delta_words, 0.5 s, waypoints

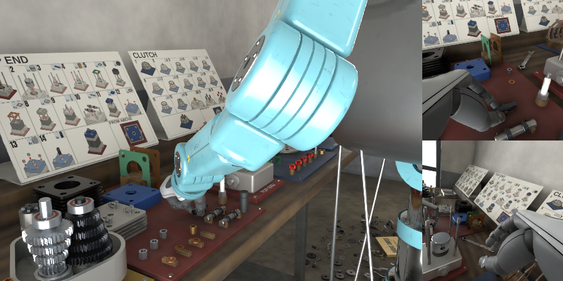R 133 129 1098, -14 86 -49, -98 -19 -5, 21, tips 15 29 125, 21 65 125, 4 65 125. L -38 326 749, 32 82 48, 83 0 -56, 0, tips 17 -36 124, 17 -57 125, 6 -44 68. Base. Camera 340, 0 23 97, 100 1 0

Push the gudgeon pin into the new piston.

R right 0 close 1t501501500i500500500m500500500 L right 12 up 53 away 18 tipaway 2 tipleft 3t500494498i501507498m500499496 B500500500
